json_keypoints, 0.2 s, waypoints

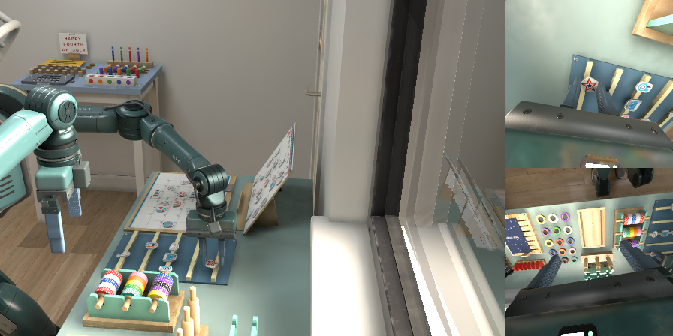R 316 -285 295, 0 0 -100, 0 100 0, 110. L 552 24 27, 1 1 -100, -99 13 -1, 30. Base. Camera 576 -1168 795, 5 91 -41, 100 -5 2
{"right": {"points": [315.5, -285.0, 415.3, 315.5, -349.9, 295.2, 315.5, -219.9, 295.3]}, "left": {"points": [551.3, 22.6, 146.8, 527.6, 27.0, 26.7, 576.7, 20.3, 27.0]}, "base": [0.0, 0.0, 0.000]}

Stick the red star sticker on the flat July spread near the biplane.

{"right": {"points": [315.6, -284.4, 415.4, 315.5, -349.4, 295.4, 315.6, -219.4, 295.4]}, "left": {"points": [536.7, 68.6, 150.3, 514.8, 72.5, 30.2, 560.1, 66.4, 30.4]}, "base": [-0.1, 0.0, 0.000]}
